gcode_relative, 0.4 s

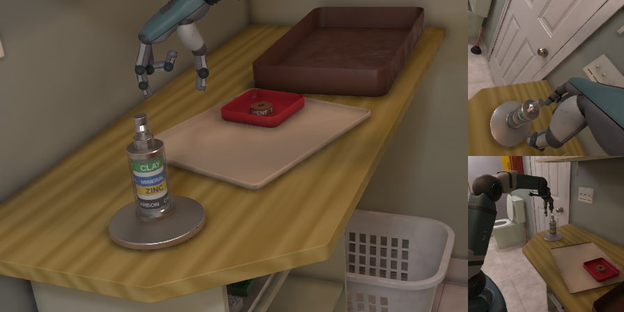R 668 203 229, 0 0 -100, 96 30 0, 42, tips 15 8 124, 15 86 125, 6 43 75. Base. Camera 374 1159 565, 20 -89 -42, -98 -17 -10

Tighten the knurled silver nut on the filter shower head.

G91 G1 X-51.7 Y-15.6 Z0.2 A0.0 B0.0 C0.0 S41.7
